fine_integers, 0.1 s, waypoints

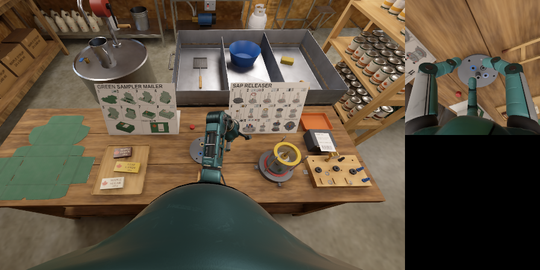R 519 -103 136, -1 -1 -100, -54 84 0, 47, tips 0 -33 153, 27 15 153, -27 16 152. Base. Head 1 57. Camera 100 2 860, 54 1 -84, 3 -100 0
51922,-10322,13619,8775,-30042,126,4707,0,-3345,15288,2674,1544,15262,-2701,1559,15249,0,0,0,255,10008

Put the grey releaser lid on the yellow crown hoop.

53507,-3478,10523,10282,-29629,149,3553,0,-2710,15117,2019,1197,15042,-2032,1204,15031,0,0,3,310,10008
